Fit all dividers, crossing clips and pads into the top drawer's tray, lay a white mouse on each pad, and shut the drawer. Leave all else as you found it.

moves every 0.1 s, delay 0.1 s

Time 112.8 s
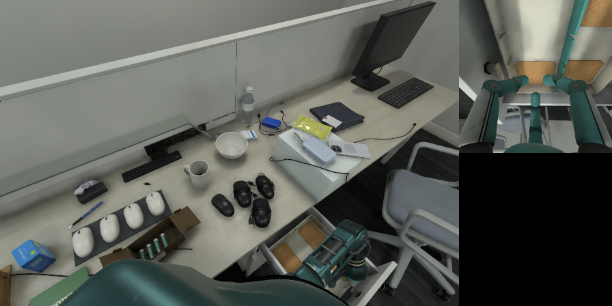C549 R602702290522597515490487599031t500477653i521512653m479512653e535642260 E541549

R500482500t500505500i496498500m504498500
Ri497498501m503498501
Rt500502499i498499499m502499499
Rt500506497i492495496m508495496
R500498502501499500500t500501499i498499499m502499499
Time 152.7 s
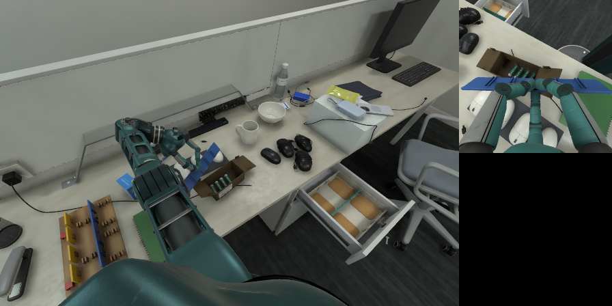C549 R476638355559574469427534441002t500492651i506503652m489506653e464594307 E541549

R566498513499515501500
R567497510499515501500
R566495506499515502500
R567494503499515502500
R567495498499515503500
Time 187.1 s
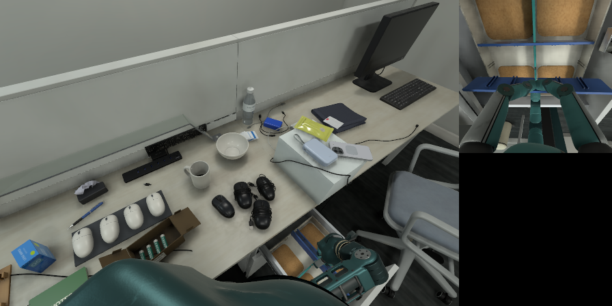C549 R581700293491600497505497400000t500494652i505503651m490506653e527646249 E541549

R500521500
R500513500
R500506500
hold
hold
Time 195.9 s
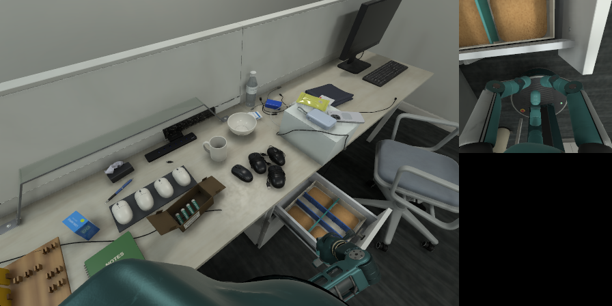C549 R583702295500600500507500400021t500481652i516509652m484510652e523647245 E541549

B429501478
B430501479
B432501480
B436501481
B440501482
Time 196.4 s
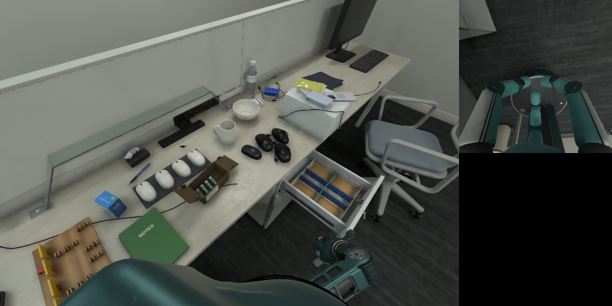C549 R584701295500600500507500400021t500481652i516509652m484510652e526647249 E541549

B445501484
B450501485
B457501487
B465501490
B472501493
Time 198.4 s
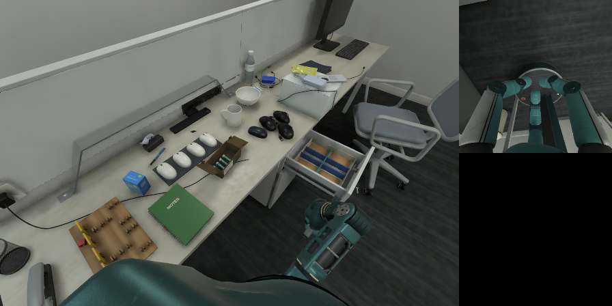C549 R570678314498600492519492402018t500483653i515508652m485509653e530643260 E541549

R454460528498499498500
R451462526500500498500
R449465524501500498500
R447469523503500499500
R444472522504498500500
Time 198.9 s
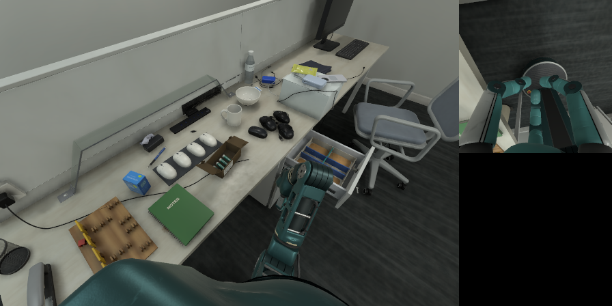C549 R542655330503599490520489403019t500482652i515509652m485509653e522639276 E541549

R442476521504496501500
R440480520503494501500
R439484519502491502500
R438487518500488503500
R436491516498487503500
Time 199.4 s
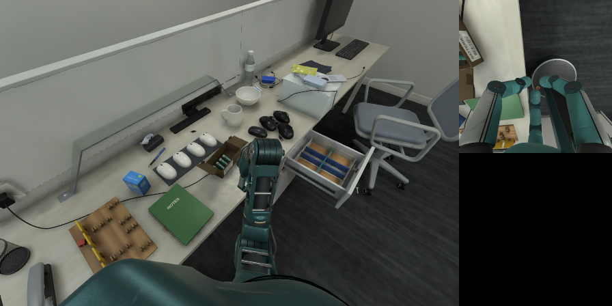C549 R510643341502600495531495405019t500482652i515509652m485509653e509635286 E541549

R435496513495486502500
R434499509492484501500
R433500504490483501500
R433501499490482501500
R434501494490482500500
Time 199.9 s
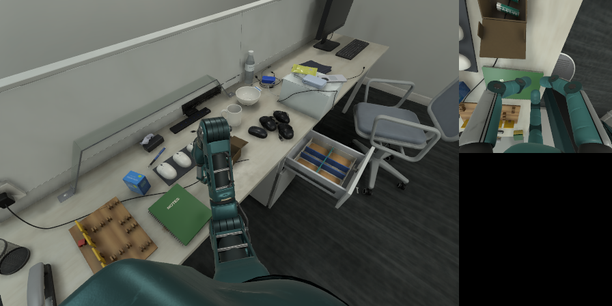C549 R478642346503599484554485417019t500482652i515509652m485509653e495628294 E541549

R435500489490483500500
R435499485492484500500
R436498482494484500500
R436497480497485502500
R437496479500486503500
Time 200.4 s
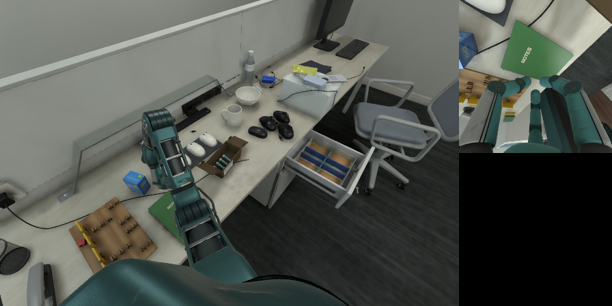C549 R439641338513594470579471445019t500482652i515509652m485509653e471616297 E541549

R437495478502487504500
R438495478504488506500
R438497477506490507500
R438499477508490507500
R439502477509490508500
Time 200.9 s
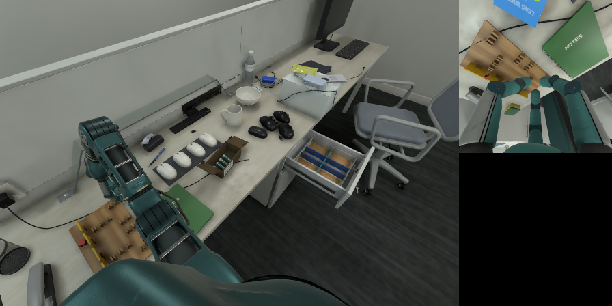C549 R405639326511597479591481463019t500482652i515509652m485509653e454610289 E541549

R439505477509491508500
R440511476510492507500
R444516477510492506500
R459521482508494505500
R475522489506496504500
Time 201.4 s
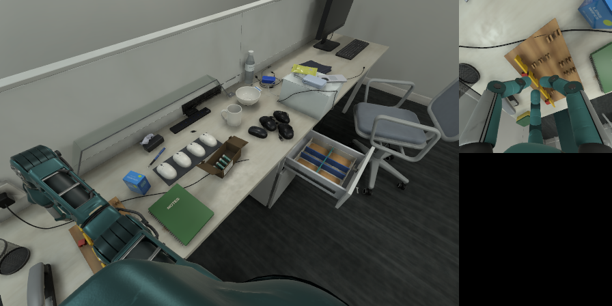C549 R375644314503600495597496476019t500482652i515509652m485509653e444605279 E541549

R489519495
R498514499
R501507501
hold
hold
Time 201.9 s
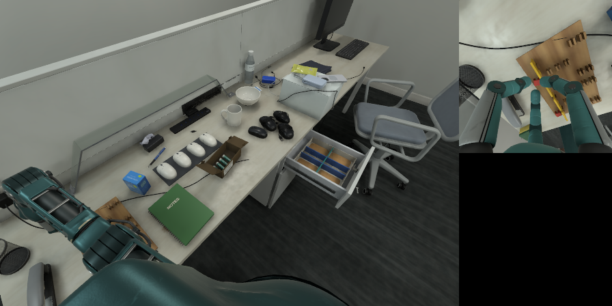C549 R368652311500600500598500480019t500482652i515509652m485509653e442606276 E541549

hold
R500509501
R500519501
R500525500
R500525500
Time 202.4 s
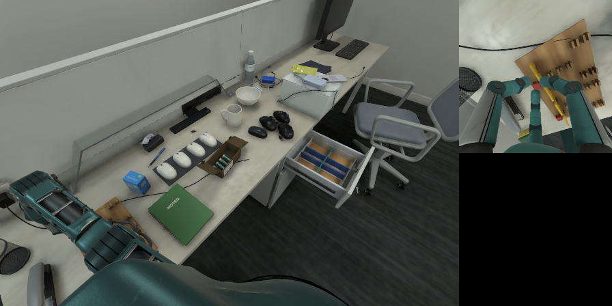C549 R368659312500600500598500479019t500482652i515509652m485509653e443607276 E541549

R500521500500499500500
R500515500
R500510500
R500507500
R500504500
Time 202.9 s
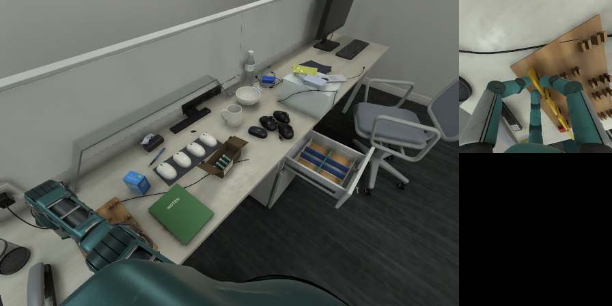C549 R368667311500600500598500480019t500482652i515509652m485509653e443608276 E541549

hold
hold
Rt500503500i498499501m503498500
Rt500505500i496498501m505497500
Rt500505500i496498500
Rt500505500i495497500m505497500
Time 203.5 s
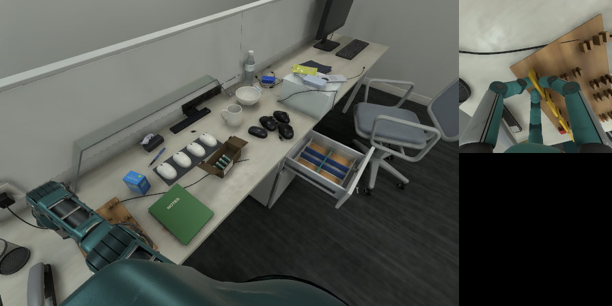C549 R368668312500600500598500480013t500486653i513508653m488507653e443608276 E541549

Rt500505500i495497500m505497500
Rt500505499i499499499m506497499
Rt500506500m506496499
Rt500505499i497498498m504498498
Rt500504497i490494496m507496495
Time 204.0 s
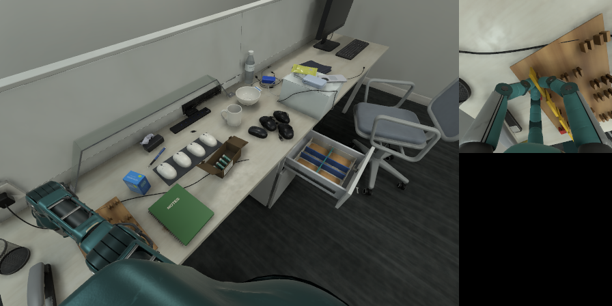C549 R368668311500600500598500480005t500492654i513507653m492504654e443608276 E541549

Rt500507495i485491493m512493492
Rt500510493i482490490m515491490
R500497500t500508496i485492492m512493493
R500493500t500506497i488493493m509495494
R500489500
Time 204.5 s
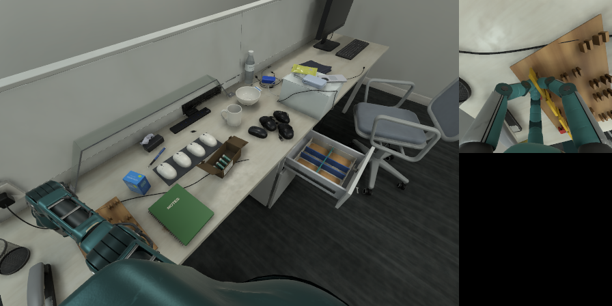C549 R368666312500600500598500480001t500492652i510506653m494504652e443608276 E541549

R500486500
R500480500
R500476500
R500476500
R501479499
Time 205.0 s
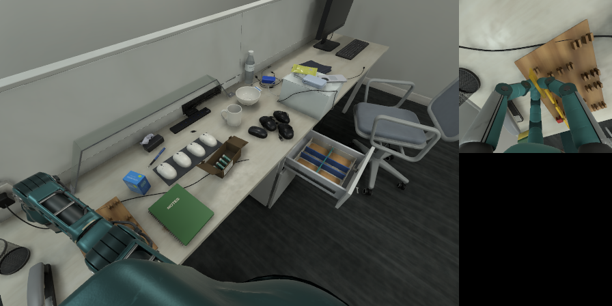C549 R368657312500600500598500480001t500492652i510506653m494504652e443607276 E541549

R501487499
hold
R500500500
hold
R501499501500501500500
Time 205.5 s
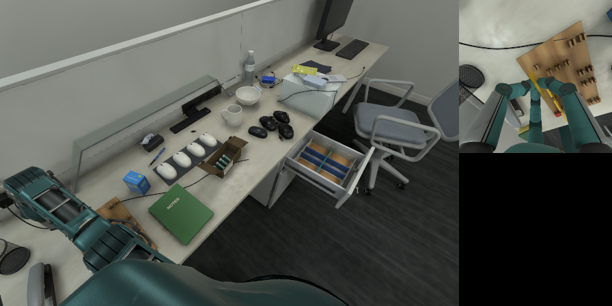C549 R368652312500600500598500480001t500492652i510506653m494504652e442606276 E541549

R507493507500503501500
R516485515500505502500
R528476525500508504500
R539471531501511506500t500507496i487493493m510494494
R547473533502512508500t500508496i486492492m512493493
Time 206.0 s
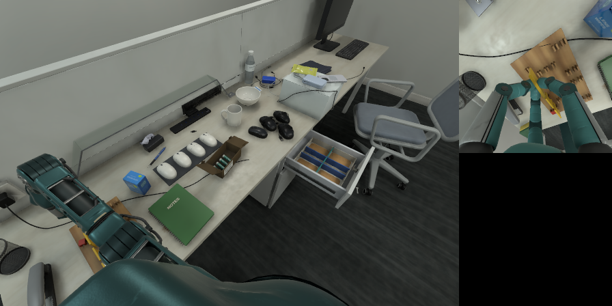C549 R377645320495600500596505471001t500492652i510506653m494504652e447610279 E541549

R552478531503512509500t500509495i485491491m513493492
R555485529505510510500i484491490m513492491
R558491528508509510500
R562495525511509510500
R564498522513509511500
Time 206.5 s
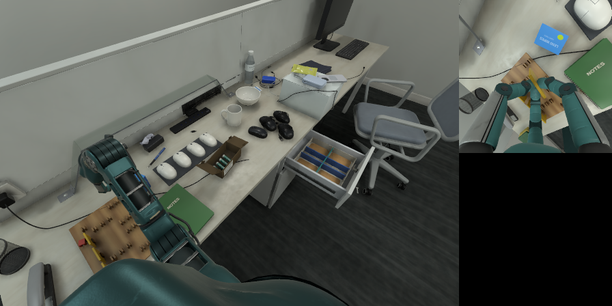C549 R406635336477596514585526455001t500493651i510506653m494503652e465625283 E541549

R565500518515510509500
R566500514517511507500
R566499510517512504500
R566498506516514501500
R565498503514516497500
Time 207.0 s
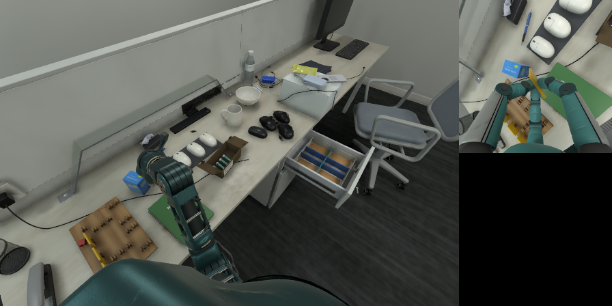C549 R444634345472583549569553450000t500493651i510506653m494503652e493643267 E541549

R566498501512517495500
R566498499509519492500
R566499498506520491500
R565500496503521491500
R565502495499522491500
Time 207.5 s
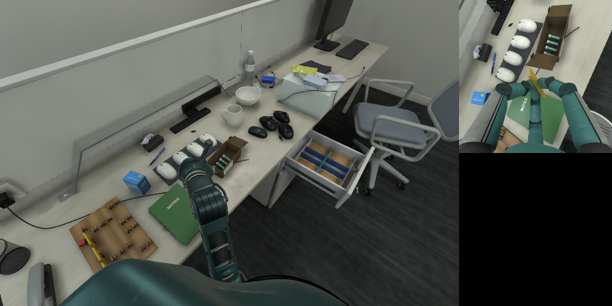C549 R477633345498576565557554439000t500493651i510506653m494503652e501647256 E541549

R565506493496522492500
R564509491494521494500
R563514490491519496500
R562519490489518499500
R560527490487516502500
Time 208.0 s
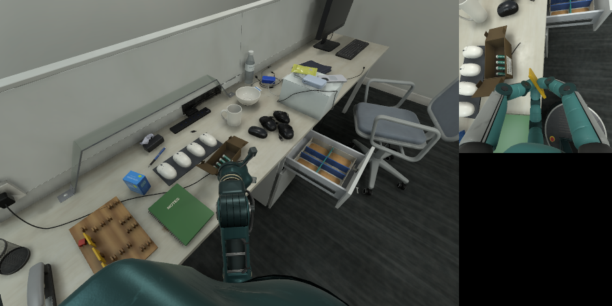C549 R512638340528581552535541416000t500493651i510506653m494503652e505648252 E541549

R557533490485514505500
R554538490485513508500
R551541488485512511500
R549543485486513514500
R548544482488515515500
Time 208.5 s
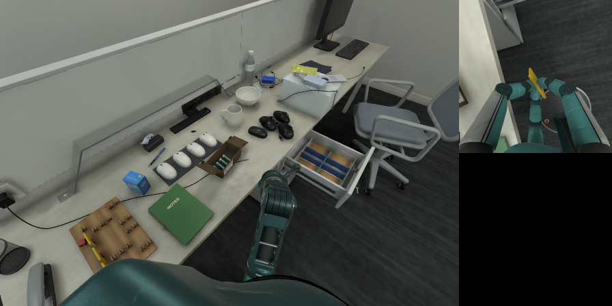C549 R542658333523595521508519402000t500493651i510506653m494503652e512648255 E541549

R547544479491517516500
R546541476494519515500
R546538472497520512500
R543534471500521510500
R533526475501518506500
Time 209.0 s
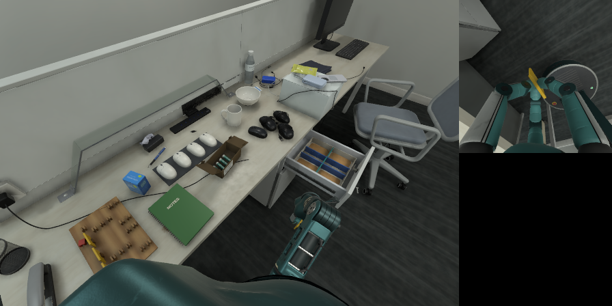C549 R568682318498600505467504406000t500493651i510506653m494503652e521647254 E541549

R522518482501512503500
R511509491500506501500
Rt500507496i486492492m511494493
R500500500500500499500t500506497i488493493m510494494
Ri488493494m509495495
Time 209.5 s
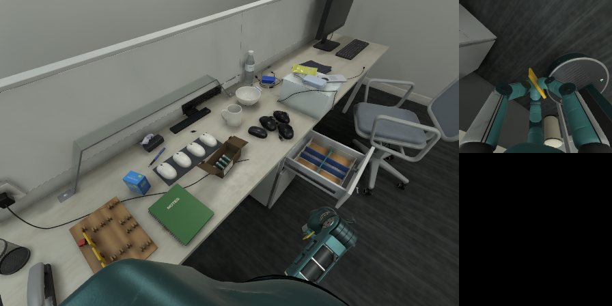C549 R574687313495600506456503410001t500493651i510506653m494503652e522647252 E541549

hold
B504500501
B512500503
R501500501 B520500506
B528500508
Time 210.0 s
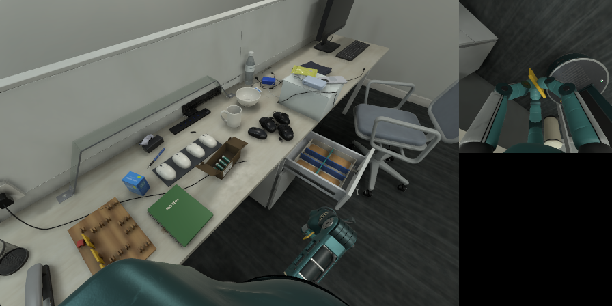C549 R575687314496600507457504410001t500492652i510506653m494504652e521647252 E541549

B536500511
B543501513
B549501515
B555501515
B561501516
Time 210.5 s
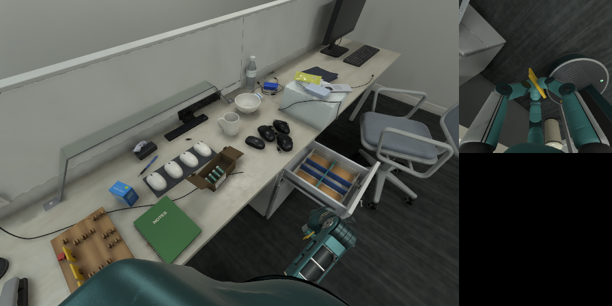C549 R575687314495600507457504410001t500492652i510506653m494504652e520647250 E541549

B565501518
B567501518
B570501519
R499500500 B571501520
B571501521
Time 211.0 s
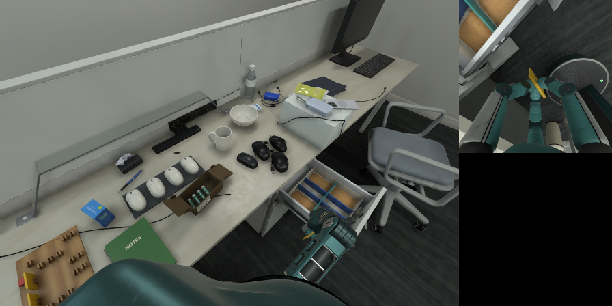C549 R574687314495600507457504410001t500492652i510506653m494504652e519647249 E541549

B570502521
B569501520
B566501517
B562501517
B557501517
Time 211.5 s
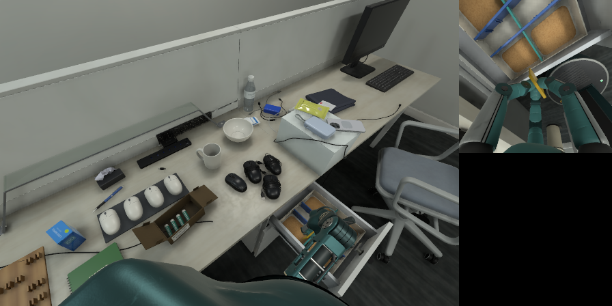C549 R574687313495600506457504410001t500492652i510506653m494504652e519647249 E541549

B552501514
B546501513
B539501511
B531501508
B524500505
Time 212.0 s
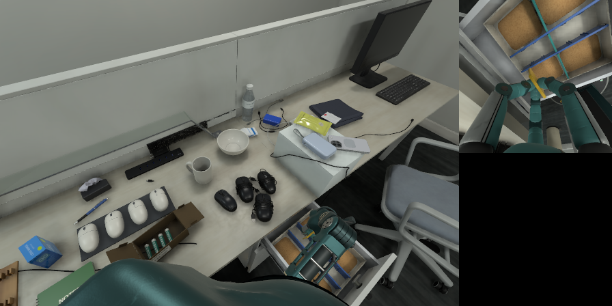C549 R574687313495600506457503410001t500492652i510506653m494504652e520647250 E541549

B515500503
B507500502
hold
hold
hold
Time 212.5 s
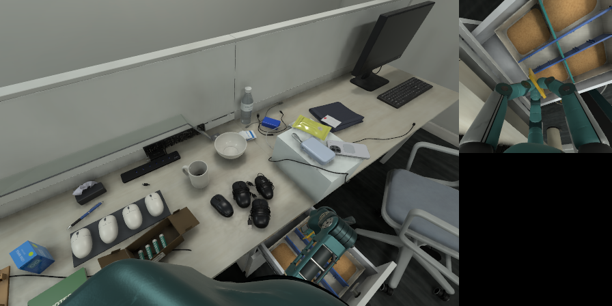C549 R574687314495600506457504410001t500492652i510506653m494504652e521647252 E541549

hold
R500510502
R499521503
R497532505
R496538506
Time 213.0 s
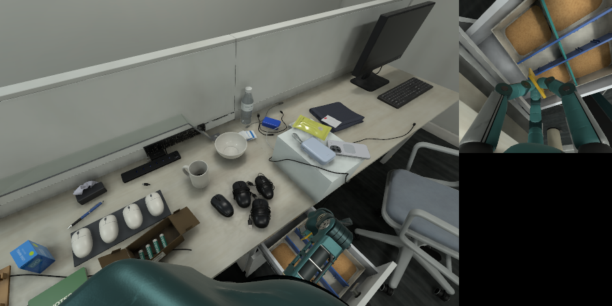C549 R574695315495600506457503410001t500492652i510506653m494504652e520647252 E541549

R497534505i487493493m510494494
R499525503t500508496i486492492m511493493
R500516502t500509495i485491490m513493492
R500510500t500506497i488493493m509495494
R500505500
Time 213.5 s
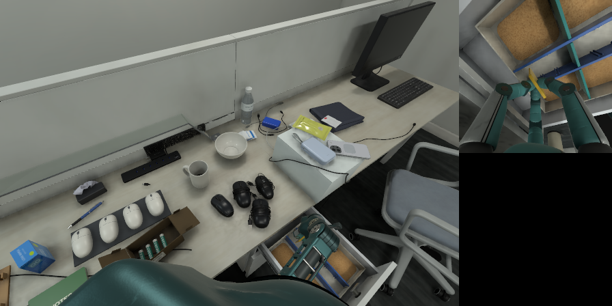C549 R573708316495600506457504410001t500493651i510506653m494503652e520647252 E541549

hold
R500500500
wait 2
R500500499500499498500
R500501500499499497500
R500503500499499498500
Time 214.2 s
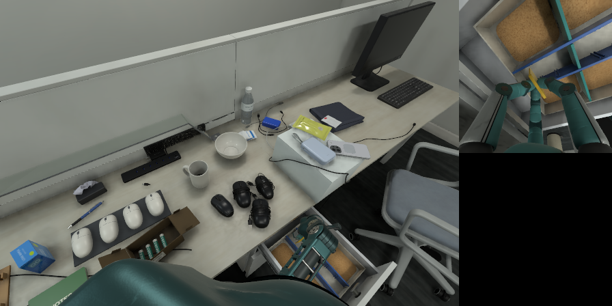C549 R573708316497600506458504410001t500492652i510506653m494504652e520647251 E541549

R500505500
R500506500
R500506500
R500506500
R500506500
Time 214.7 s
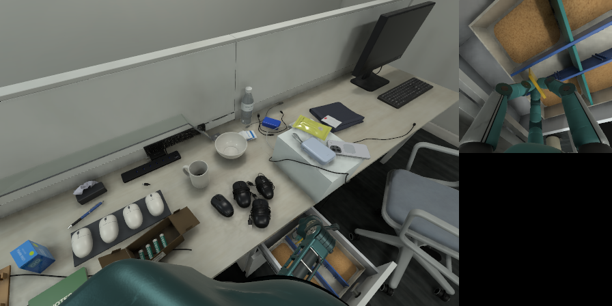C549 R573711316498600505458504409001t500492652i510506653m494504652e519647251 E541549

R499506501
R499506502
R499504501
hold
hold
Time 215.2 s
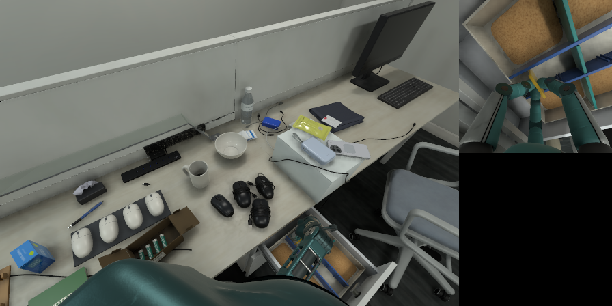C549 R573714316498600505458504409001t500492652i510506653m494504652e520647252 E541549

R499502501
R499505502
R499508502
R499510501
R500509500
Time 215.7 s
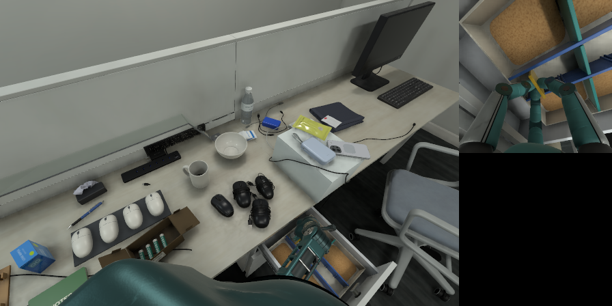C549 R572716317498600505458504409001t500492652i510506653m494504652e520647252 E541549

R500507500
R500504500
Rt500505498i491495495m507496496
Rt500502500i497498499m503499499
Rt500499500i501500500m499500500
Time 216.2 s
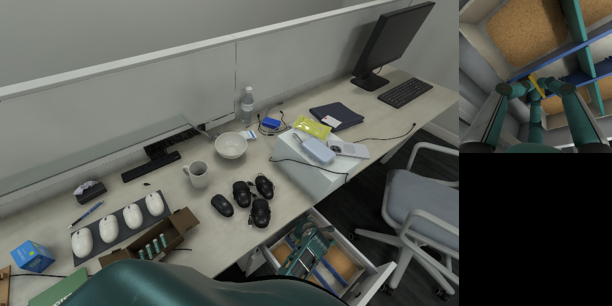C549 R572719317498600505458504409002t500492652i511506653m493504652e520647253 E541549

Rm499501500
Rt500498499i501501499m498501499
Rt500497499i501501499m498501499
Rt500494500i504502500m494503500
Rt500492501i505503500m492505501
R500500500t500494501i503502500m494504501
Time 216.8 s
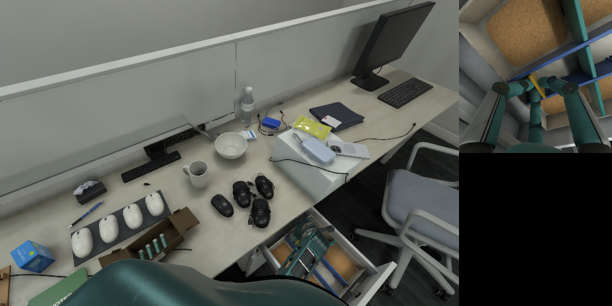C549 R572719317498600505458504409009t500488651i513508653m490506652e520647253 E541549

hold
R500499500
R500496500i499500500
R500491500m498501501
R500485499
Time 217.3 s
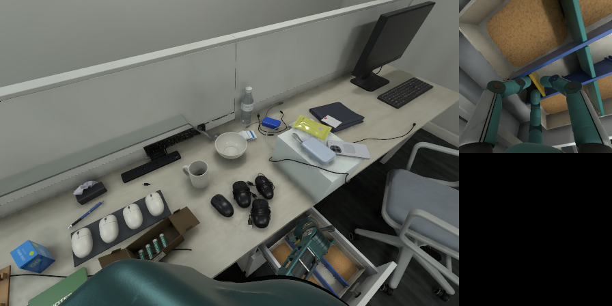C549 R572717317498600506458504409019t500482652i516509653m485509652e520647252 E541549

R500481499m501500500
R501483499
R501487499
R500493499
R500498500
